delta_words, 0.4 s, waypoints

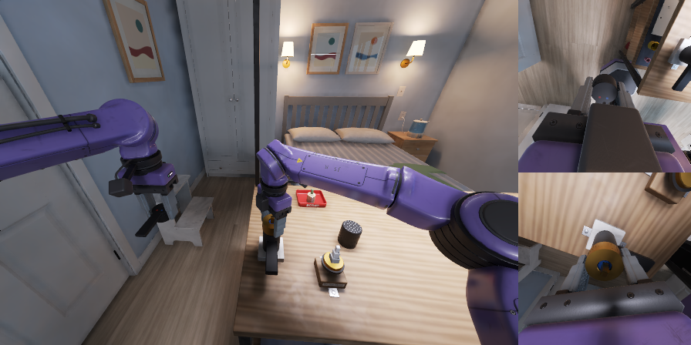R 38 382 364, 0 100 0, 50 0 -87, 56. L -235 291 318, 0 100 1, 100 0 -6, 41. Base. Camera 502, 0 50 87, 100 0 0

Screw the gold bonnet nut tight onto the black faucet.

R right 1 down 2 away 1 tipnear 1 cw 58 close 10 L away 1 tipaway 0 close 10 B500500500
